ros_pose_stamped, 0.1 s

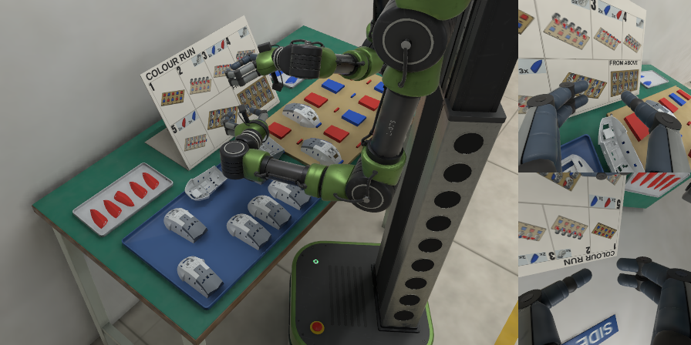R 441 -137 270, 92 -8 -39, 14 98 12, 32, tips 0 -25 130, 12 23 131, -12 24 131. L 410 -137 128, 31 -92 -25, -92 -36 18, 47, tips 0 33 146, 12 -31 147, -12 -31 146. Base. Camera 292 1016 1050, 4 -71 -70, -100 -6 0
right_pose: {position: {x: 0.4414, y: -0.1370, z: 0.2703}, orientation: {x: 0.091, y: 0.828, z: 0.011, w: 0.553}}
right_gripper: {position: 0.0315}
right_thumb: {thumb_x: 0.0000, thumb_y: -0.0251, thumb_z: 0.1299}
right_index: {index_x: 0.0115, index_y: 0.0234, index_z: 0.1306}
right_middle: {middle_x: -0.0115, middle_y: 0.0237, middle_z: 0.1305}
left_pose: {position: {x: 0.4102, y: -0.1374, z: 0.1276}, orientation: {x: 0.682, y: -0.400, z: 0.461, w: 0.402}}
left_gripper: {position: 0.0465}
left_thumb: {thumb_x: 0.0000, thumb_y: 0.0325, thumb_z: 0.1457}
left_index: {index_x: 0.0115, index_y: -0.0311, index_z: 0.1467}
left_middle: {middle_x: -0.0115, middle_y: -0.0312, middle_z: 0.1465}
base: {forward: 0.0000, left: 0.0000, turn_left: 0.000}

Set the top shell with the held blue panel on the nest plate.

right_pose: {position: {x: 0.4415, y: -0.1369, z: 0.2703}, orientation: {x: 0.091, y: 0.828, z: 0.011, w: 0.553}}
right_gripper: {position: 0.0389}
right_thumb: {thumb_x: 0.0000, thumb_y: -0.0311, thumb_z: 0.1359}
right_index: {index_x: 0.0115, index_y: 0.0294, index_z: 0.1366}
right_middle: {middle_x: -0.0115, middle_y: 0.0297, middle_z: 0.1365}
left_pose: {position: {x: 0.4100, y: -0.1375, z: 0.1276}, orientation: {x: 0.683, y: -0.400, z: 0.461, w: 0.402}}
left_gripper: {position: 0.0468}
left_thumb: {thumb_x: 0.0000, thumb_y: 0.0320, thumb_z: 0.1457}
left_index: {index_x: 0.0115, index_y: -0.0313, index_z: 0.1465}
left_middle: {middle_x: -0.0115, middle_y: -0.0317, middle_z: 0.1465}
base: {forward: -0.0002, left: -0.0002, turn_left: 0.000}
